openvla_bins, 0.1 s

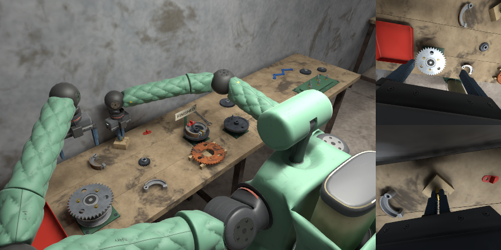R -325 58 1439, 0 80 59, 68 -43 59, 6. L -378 80 1034, 0 81 59, 80 -35 48, 110. Camera 1777, 0 -80 -59

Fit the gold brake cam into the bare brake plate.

128 127 128 128 128 128 1 128 128 128 128 128 128 255
